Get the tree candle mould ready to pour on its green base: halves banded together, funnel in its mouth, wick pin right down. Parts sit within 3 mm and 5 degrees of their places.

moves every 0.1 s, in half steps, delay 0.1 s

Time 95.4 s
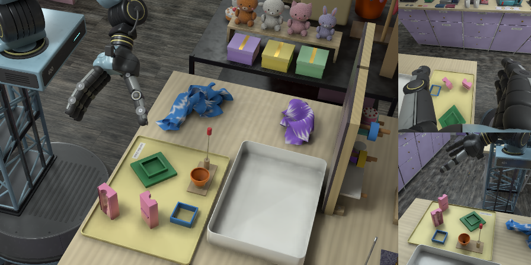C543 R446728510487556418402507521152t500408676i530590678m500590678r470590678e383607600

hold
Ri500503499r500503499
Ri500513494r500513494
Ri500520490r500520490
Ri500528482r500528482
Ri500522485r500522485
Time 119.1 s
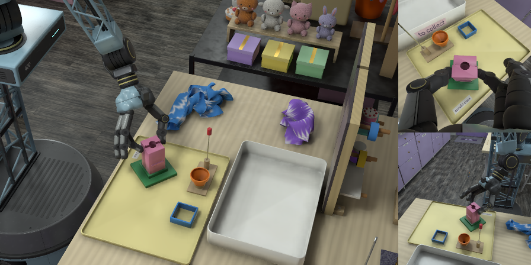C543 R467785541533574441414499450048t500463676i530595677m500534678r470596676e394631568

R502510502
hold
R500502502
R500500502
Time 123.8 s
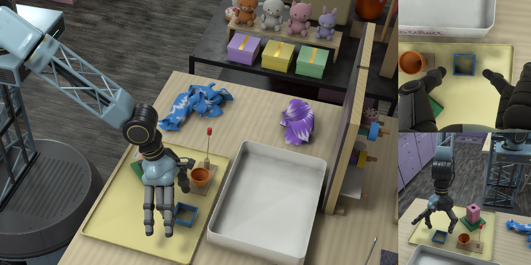C543 R490795494533593488466500406084t500445676i530625657m500553678r470624657e376664525

R500500500
hold
hold
R506514500t500502500m500499500
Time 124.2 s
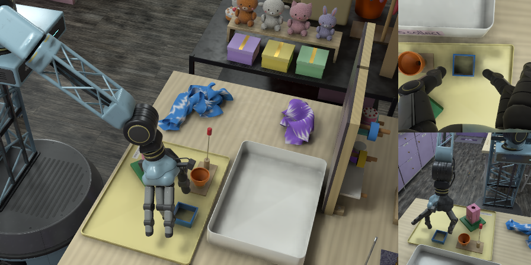C543 R490795493533594487465499406084t500445676i530625657m500553678r470624657e377663526

R512528499t500505500m500495500
R516540497
R514536499t500505500m500495500
R508530499t500505500m500495500
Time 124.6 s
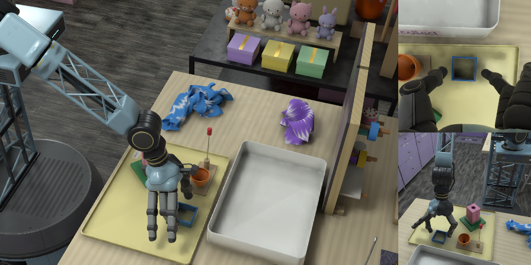C543 R492801493533594487465499406077t500449676i530625657m500549678r470624657e380667524

R506522498t500505500m500495500
R502512498t500505500m500495500
Rt500505500m500495500
R500500502t500505500m500495500
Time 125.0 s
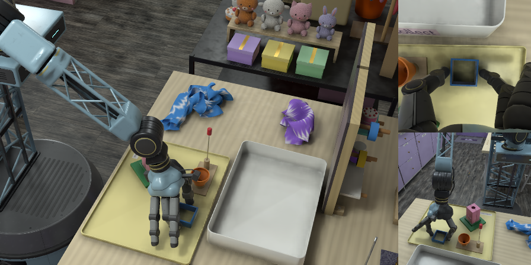C543 R493805492533594487465499406066t500454676i530625657m500544678r470624657e382670523

Rt500505500m500495500
Rt500505500m500495500
Rt500502500m500497500
Rt500505499i500497503m500491498r500496504
Rt500508499i500493506m500485497r500493506
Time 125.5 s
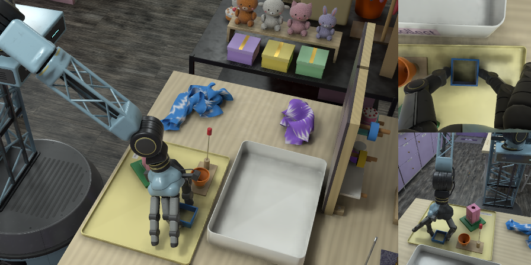C543 R493805493533593487465499406060t500457676i530625657m500541678r470624657e382670523

Rt500509498i500493506m500484496r500493506
Rt500511498i500492506m500484497r500492506
Ri500492506r500492506
Ri500492506r500492506
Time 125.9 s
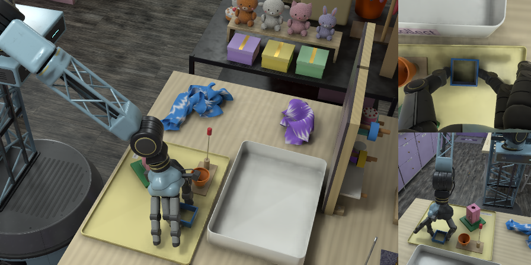C543 R493805493533593487465499406058t500458676i530616664m500539678r470616664e382670523

Ri500492505r500492505
R500492500i500492505r500492505
R500478500i500493505r500492505e497484508
R498452502500504500500i500492504r500492505
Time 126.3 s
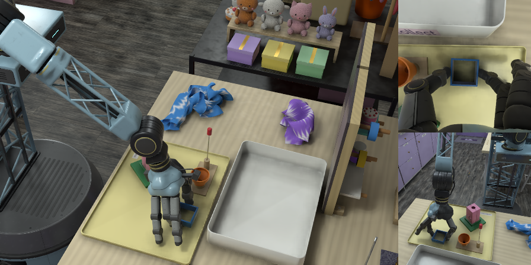C543 R494804493533593487465499406058t500458676i530607671m500539678r470606670e382670523

R497426508500512500500i500495503r500493504
R490408521500520500500i500500499
R481402538500526500500i500498501
R471412559500532502500e492404575
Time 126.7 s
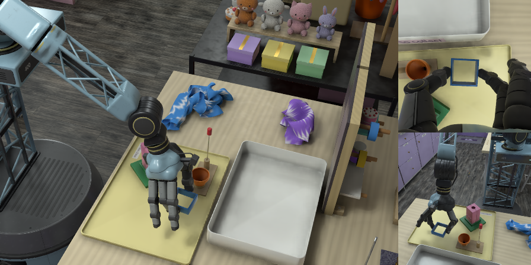C543 R492789496532593484456499410058t500458676i530602673m500539678r470599675e380660529

R462428575500536502500i500495502r500498501e492406581
R455448590500538502500e501410590
R450462596500538502500e510414600
R448472601500538502500i500497501
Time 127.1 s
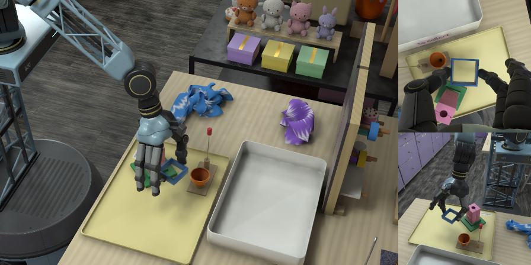C543 R484775511527593476434499425058t500458676i530597675m500539678r470597676e379640546

R448476603502536502500
R450480596502532502500
R457486584500526502500
R467502561500518502500
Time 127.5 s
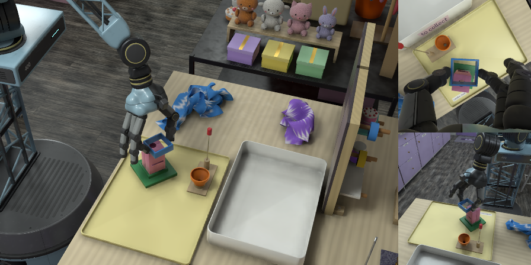C543 R473770531521593470418500443058t500458676i530595676m500539678r470597676e380625567

R483520535500512502500
R493528513
R500520504502502502500
hold
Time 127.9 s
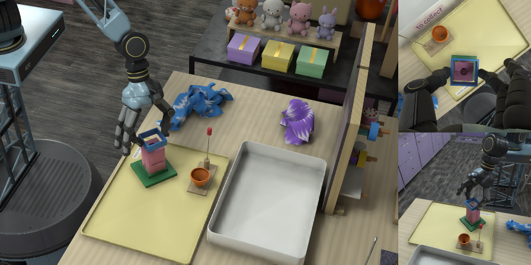C543 R470774537518593469414499449058t500458676i530595676m500539678r470597676e383622574

hold
R500500500
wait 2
R500508502
R500516506
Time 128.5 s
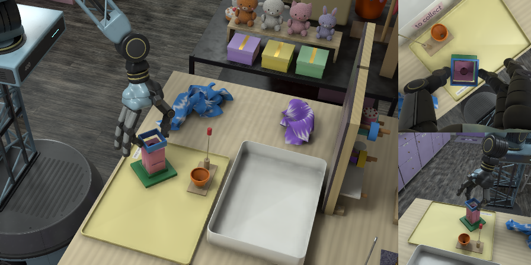C543 R470774537517594469414499449058t500458676i530595676m500539678r470597676e383623573

R500518506498502500500
R500514504
R498514502
R498516500
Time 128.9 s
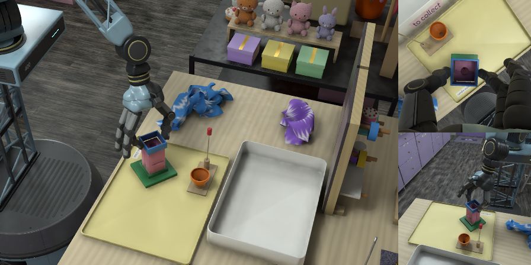C543 R470777538517593468413499450058t500458676i530595676m500539678r470597676e386624573

R500524500
R500530500
R500534500
R500534502
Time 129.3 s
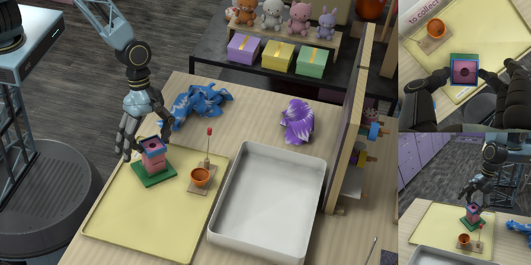C543 R469782538517593468413499450058t500458676i530595676m500539678r470597676e389626572

R500530502
R500524500
R500516500
R498512500
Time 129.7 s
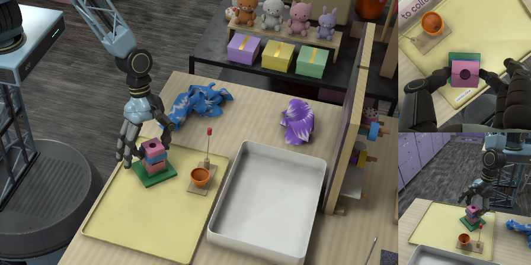C543 R470788538517593468413499450058t500458676i530595676m500539678r470597676e394629571

hold
R500502500
hold
hold
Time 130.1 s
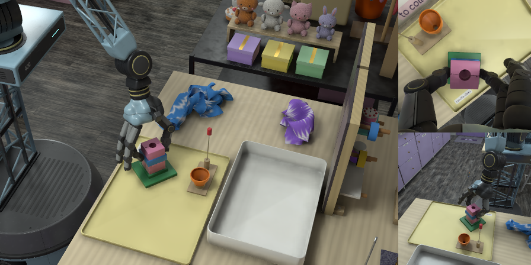C543 R470790538517593468413499450058t500458676i530595676m500539678r470597676e395630571

Rt500508499m500488498
Rt500503500m500496500
Rt500499500m500501500
hold
Rt500499500
Rt500499500m500501500
Rt500497500m500503500
Rt500492500i500510495m500507500r500509495
Rt500490500i500517491m500509500r500516490
Rt500492500i500517491r500516490
